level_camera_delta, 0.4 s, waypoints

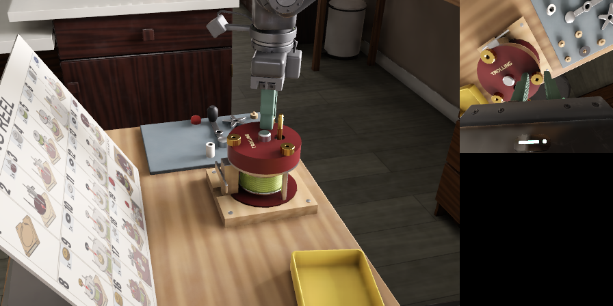R 66 392 741, 0 100 0, 19 0 98, 26. Camera 515, 0 53 85, 100 -1 0

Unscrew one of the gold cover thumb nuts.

R500500501500612500500
